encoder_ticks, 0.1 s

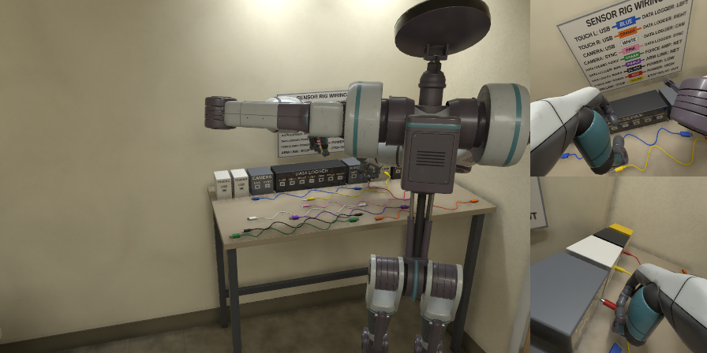R joints 70 -1 -81 72 23 -104 132, 722 176 38, 19 12 -97, 48 -88 -1, 0, tips 24 47 134, 28 66 136, 9 56 79. L joints 92 85 -94 135 41 -71 104, 532 386 217, 16 -20 -97, -78 -63 0, 11, tips 24 -36 134, 26 -81 135, 8 -54 93. Torso joints 556. Base. Camera -1293 136 817, 90 26 -36, 27 -96 -2
2845,2034,1125,2866,2314,860,3552,0,24,47,134,28,66,136,9,56,79,3091,3020,975,3585,2518,1235,3230,11,24,-36,134,26,-81,135,8,-54,93,556,0,0,2048

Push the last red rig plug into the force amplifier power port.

2846,2030,1126,2858,2314,863,3550,0,25,53,131,29,60,132,9,56,79,3091,3020,975,3585,2518,1235,3230,11,24,-35,134,26,-81,135,8,-54,93,556,0,0,2048
